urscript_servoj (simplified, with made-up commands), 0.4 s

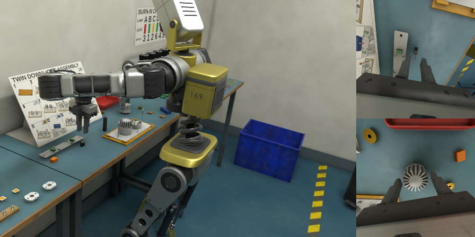R joints 59 56 -72 90 -108 81 18, 459 -319 47, 0 0 -100, 26 -97 1, 70. L joints 82 35 -101 108 -101 78 -19, 397 114 79, 0 0 -100, -100 6 0, 24. Torso joints 440. Base. Camera -421 1150 713, 33 -86 -38, -90 -41 13
right: servoj([1.0232, 0.9726, -1.2608, 1.5778, -1.8786, 1.4222, 0.3228])
right: rq_move(93)
left: servoj([1.4288, 0.6140, -1.7582, 1.8780, -1.7696, 1.3561, -0.3353])
left: rq_move(199)
set_torso([0.440])
set_base([0.000, 0.000, 0.0000])

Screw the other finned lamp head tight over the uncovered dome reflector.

right: servoj([0.9977, 0.9572, -1.2706, 1.5485, -1.8954, 1.3846, 0.3135])
set_base([0.000, 0.000, 0.0001])
